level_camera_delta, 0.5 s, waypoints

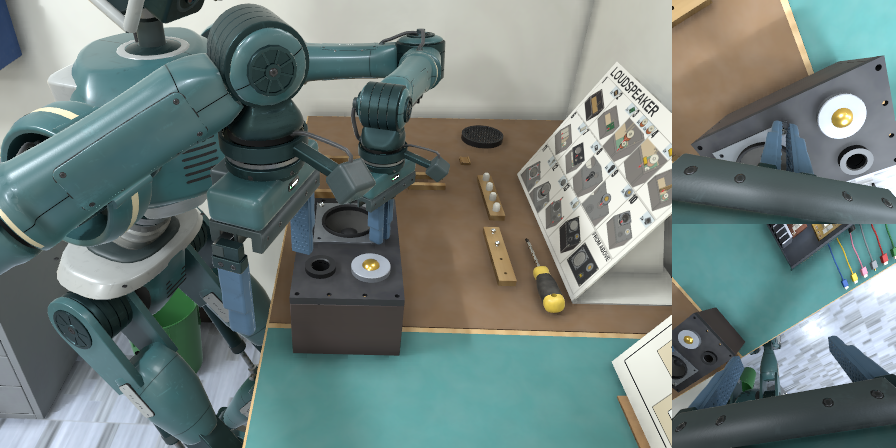R -57 347 414, 0 100 0, -38 0 -93, 110. L 69 526 734, 1 100 -2, -65 0 -76, 8. Base. Camera 656, 0 57 82, 100 0 0

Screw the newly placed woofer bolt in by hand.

R500500501 L500500503502626498492 B500500500
